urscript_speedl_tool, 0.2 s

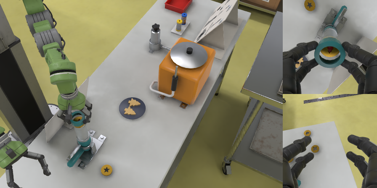R -336 912 342, 59 61 -52, -66 0 -75, 66, tips 18 -41 147, 18 41 147, -18 41 147, -18 -41 146. L -238 928 595, 0 100 0, -100 0 -2, 42, tips 19 29 146, 18 -29 146, -18 -28 146, -18 28 146. Base. Camera 1187, 0 80 61, 100 0 0

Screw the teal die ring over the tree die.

speedl(in_tool([0.000, 0.000, 0.000, 0.00, 0.00, 0.00]), a=5) # right
rq_move(121) # right
set_thumb([0.000, 0.000, 0.000]) # right
set_index([0.000, 0.000, 0.000]) # right
set_middle([0.000, 0.000, 0.000]) # right
set_ring([0.000, 0.000, 0.000]) # right
speedl(in_tool([-0.005, 0.002, 0.021, 0.00, 0.00, 0.00]), a=5) # left
rq_move(199) # left
set_thumb([0.000, 0.000, 0.000]) # left
set_index([0.000, 0.000, 0.000]) # left
set_middle([0.000, 0.000, 0.000]) # left
set_ring([0.000, 0.000, 0.000]) # left
set_base([0.000, 0.000, 0.00])
